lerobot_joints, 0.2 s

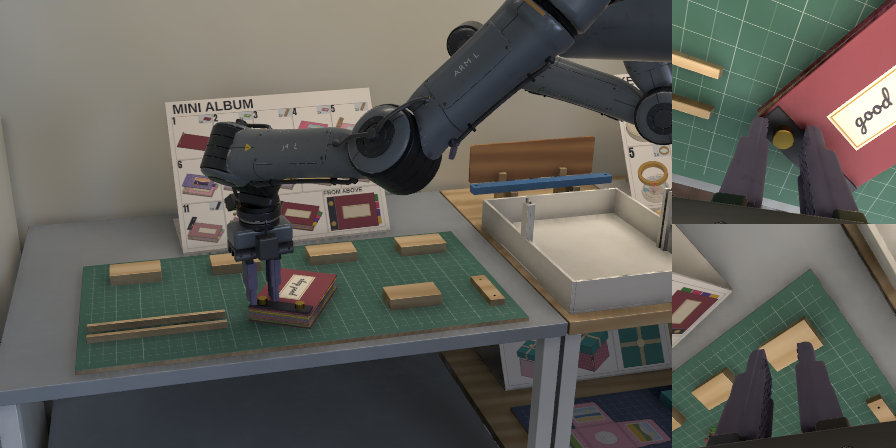R joints -30 -5 5 142 -2 -101 -95, 278 -262 191, 17 0 -99, -98 0 -17, 22. L joints 40 13 -42 57 -80 -55 -128, 515 141 55, 0 0 -100, -81 -58 0, 26. Torso joints 662. Base. Camera 80 1380 702, 23 -90 -37, -97 -24 -1
{"right_j1.pos": -30.3, "right_j2.pos": -5.1, "right_j3.pos": 5.2, "right_j4.pos": 141.5, "right_j5.pos": -2.3, "right_j6.pos": -101.1, "right_j7.pos": -94.8, "right_grip.pos": 23, "left_j1.pos": 40.0, "left_j2.pos": 13.4, "left_j3.pos": -41.9, "left_j4.pos": 57.0, "left_j5.pos": -79.6, "left_j6.pos": -55.2, "left_j7.pos": -128.0, "left_grip.pos": 28, "t1.pos": 661.7, "forward.pos": 0.0, "left.pos": 0.0, "turn_left.pos": 0.0}

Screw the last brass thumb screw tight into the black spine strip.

{"right_j1.pos": -30.3, "right_j2.pos": -5.0, "right_j3.pos": 5.1, "right_j4.pos": 141.5, "right_j5.pos": -2.3, "right_j6.pos": -101.0, "right_j7.pos": -94.6, "right_grip.pos": 23, "left_j1.pos": 39.9, "left_j2.pos": 17.2, "left_j3.pos": -46.1, "left_j4.pos": 63.8, "left_j5.pos": -82.8, "left_j6.pos": -51.7, "left_j7.pos": -114.7, "left_grip.pos": 28, "t1.pos": 661.8, "forward.pos": 0.1, "left.pos": 0.0, "turn_left.pos": 0.0}
